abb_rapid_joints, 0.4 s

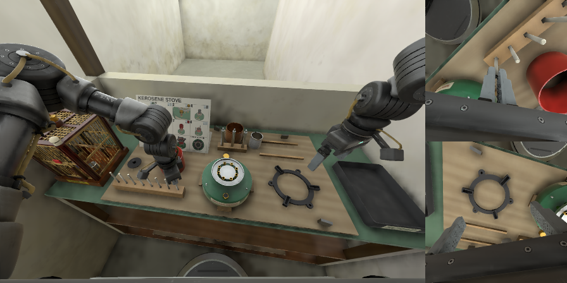R joints 137 53 -124 130 -77 23 141, 401 -360 292, 1 0 -100, -34 94 0, 110. L joints 108 19 -120 123 -61 2 129, 423 153 136, 0 0 -100, 88 48 0, 6. Torso joints 752. Base. Head 0 45. Camera 132 0 650, 70 0 -71, 0 -100 0
T_ROB_R: MoveAbsJ [137.0,53.4,-123.9,130.3,-77.4,23.3,141.3], vmax, fine, tool0;
T_ROB_R: g_MoveTo 110.0;
T_ROB_L: MoveAbsJ [107.6,19.2,-120.0,123.4,-60.9,1.5,128.9], vmax, fine, tool0;
T_ROB_L: g_MoveTo 5.6;
Set_torso [752.1];
Set_base [0.0,0.0,0.0];
Set_head [-0.1,45.2];

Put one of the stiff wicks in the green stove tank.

T_ROB_L: MoveAbsJ [114.3,19.5,-115.8,124.5,-63.1,9.8,130.8], vmax, fine, tool0;
T_ROB_L: g_MoveTo 0.0;
